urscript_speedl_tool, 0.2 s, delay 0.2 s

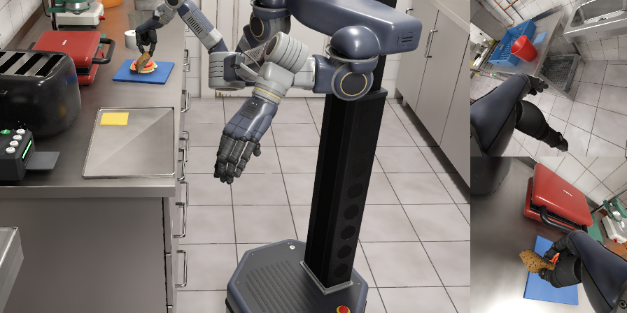R -290 730 1877, 0 100 -1, -94 1 33, 0, tips 17 35 125, 21 55 125, 6 44 74, -10 40 66, -21 39 60. L 29 598 946, 0 100 0, 65 0 76, 96, tips 15 12 123, 21 -106 124, 4 -106 125, -13 -107 122, -28 -104 102. Base. Camera 861, 2 53 85, 100 -4 0

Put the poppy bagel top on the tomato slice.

speedl(in_tool([-0.186, 0.114, 0.043, 0.01, -0.02, 0.03]), a=5) # right
rq_move(255) # right
set_thumb([0.000, 0.000, 0.000]) # right
set_index([0.000, 0.000, 0.000]) # right
set_middle([0.000, 0.000, 0.000]) # right
set_ring([0.000, 0.000, 0.000]) # right
set_little([0.000, 0.000, 0.000]) # right
speedl(in_tool([0.000, 0.000, 0.000, 0.00, 0.00, 0.00]), a=5) # left
rq_move(0) # left
set_thumb([0.000, 0.000, 0.000]) # left
set_index([0.000, 0.000, 0.000]) # left
set_middle([0.000, 0.000, 0.000]) # left
set_ring([0.000, 0.000, 0.000]) # left
set_little([0.000, 0.000, 0.000]) # left
set_base([0.000, 0.000, 0.00])
